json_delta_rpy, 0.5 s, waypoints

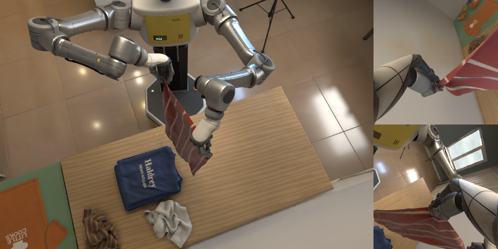R 485 -28 1481, 39 17 -90, -48 88 -4, 0, tips 17 41 135, 27 51 135, 7 53 137, -11 51 132. L 791 107 1482, 45 21 -87, -60 79 -12, 0, tips 17 -40 135, 23 -54 135, 6 -47 133, -11 -51 131. Base. Camera 1026 18 2459, -33 3 -94, 8 100 0

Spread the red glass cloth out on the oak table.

{"right": {"position": {"x": -0.2, "y": 1.0, "z": 0.1}, "thumb": {"thumb_x": 2.9, "thumb_y": 25.4, "thumb_z": -9.6}, "index": {"index_x": -5.0, "index_y": -11.7, "index_z": -4.9}, "middle": {"middle_x": -1.3, "middle_y": -8.6, "middle_z": -4.7}, "ring": {"ring_x": 0.0, "ring_y": 0.1, "ring_z": -0.1}}, "left": {"position": {"x": -0.1, "y": 1.0, "z": 0.0}, "thumb": {"thumb_x": 2.0, "thumb_y": -22.0, "thumb_z": -8.1}, "index": {"index_x": -1.2, "index_y": 14.2, "index_z": -5.4}, "middle": {"middle_x": -0.2, "middle_y": 2.2, "middle_z": -1.2}, "ring": {"ring_x": 0.0, "ring_y": -0.7, "ring_z": 0.0}}, "base": {"forward": -31.4, "left": 161.2, "turn_left": -2.2}}
